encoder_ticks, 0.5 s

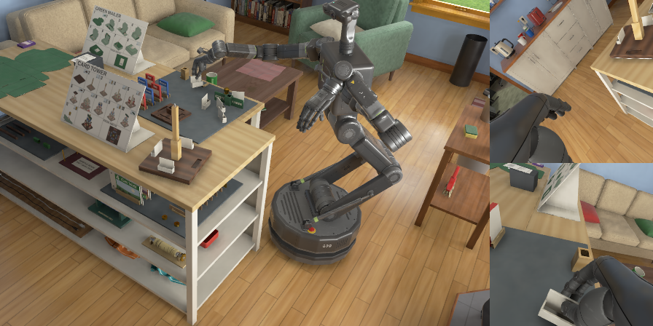R joints 68 39 -49 70 28 -81 86, 679 -386 75, 27 15 -95, 49 -87 0, 0, tips 15 39 124, 24 53 125, 6 53 126, -9 41 57, -21 40 52. L joints 112 101 -59 135 88 -108 57, 277 429 293, 0 0 -100, -86 -50 0, 96, tips 15 12 123, 21 -106 124, 4 -106 125, -13 -107 122, -28 -104 102. Torso joints 234. Base. Camera 765 1829 1183, -14 -78 -60, -99 12 7
2821,2492,1488,2845,2363,1132,3028,0,15,39,124,24,53,125,6,53,126,-9,41,57,-21,40,52,3321,3194,1382,3580,3049,817,2702,96,15,12,123,21,-106,124,4,-106,125,-13,-107,122,-28,-104,102,234,0,0,2048

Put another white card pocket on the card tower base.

2922,2487,1517,2852,2388,1026,2966,0,16,49,120,23,48,124,6,47,123,-10,42,56,-21,40,51,3321,3194,1382,3581,3048,817,2702,96,15,12,123,21,-106,124,4,-106,125,-13,-107,122,-28,-104,102,234,0,0,2048
